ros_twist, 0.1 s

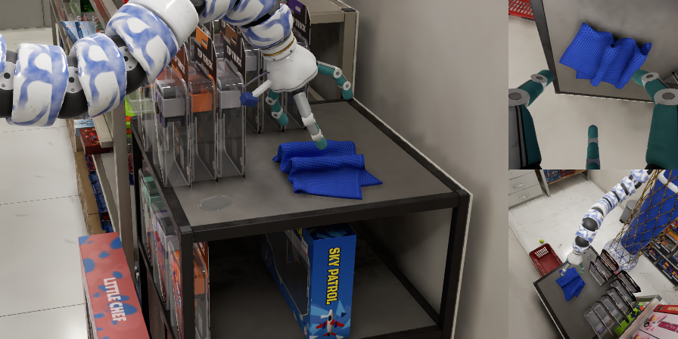R 827 -16 975, 49 11 -87, 23 94 25, 124, tips 0 -70 147, 61 35 147, -61 35 147. Camera 344 -1243 1472, 26 87 -41, 96 -29 1

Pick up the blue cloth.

twist: {linear: {x: 0.002, y: 0.005, z: -0.008}, angular: {x: 0.00, y: 0.00, z: 0.00}}
gripper: {position: 0.124}
thumb: {thumb_x: 0.000, thumb_y: 0.000, thumb_z: 0.000}
index: {index_x: 0.000, index_y: 0.000, index_z: 0.000}
middle: {middle_x: 0.000, middle_y: 0.000, middle_z: 0.000}
